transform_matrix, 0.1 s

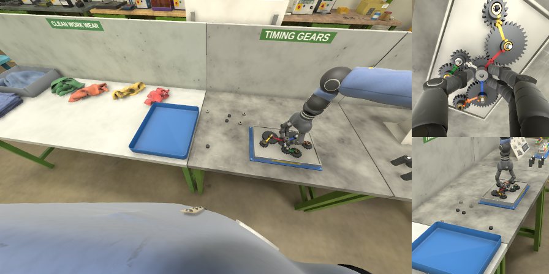R 711 -253 75, 0 0 -100, 81 58 0, 29, tips 0 -26 176, 15 25 178, -15 25 178. Base. Camera 125 19 714, 55 21 -81, 35 -93 -1
matrix: -0.583 0.813 0.001 0.711 0.813 0.583 0.000 -0.253 -0.001 0.001 -1.000 0.075; gripper: 0.029; thumb: 0.000 -0.026 0.176; index: 0.015 0.025 0.178; middle: -0.015 0.025 0.178
base: 0.000 0.000 0.000

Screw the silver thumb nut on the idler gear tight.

matrix: -0.858 0.513 0.000 0.712 0.513 0.858 0.001 -0.254 0.001 0.001 -1.000 0.075; thumb: 0.000 -0.026 0.177
